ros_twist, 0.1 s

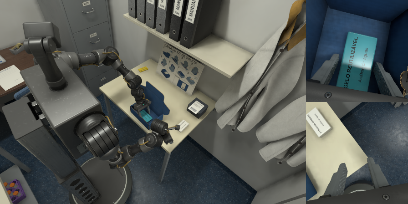R 455 -298 135, 39 -14 -91, -34 -94 0, 40. L 501 0 22, 1 -41 -91, -100 -1 0, 69. Base. Camera -15 -596 1138, 45 45 -77, 75 -65 5

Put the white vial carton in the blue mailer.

right_twist: {linear: {x: 0.000, y: 0.000, z: 0.000}, angular: {x: 0.00, y: 0.00, z: 0.00}}
right_gripper: {position: 0.040}
left_twist: {linear: {x: 0.006, y: 0.006, z: 0.093}, angular: {x: 0.00, y: 0.00, z: 0.04}}
left_gripper: {position: 0.069}
cmd_vel: {linear: {x: 0.000, y: 0.000}, angular: {z: 0.00}}
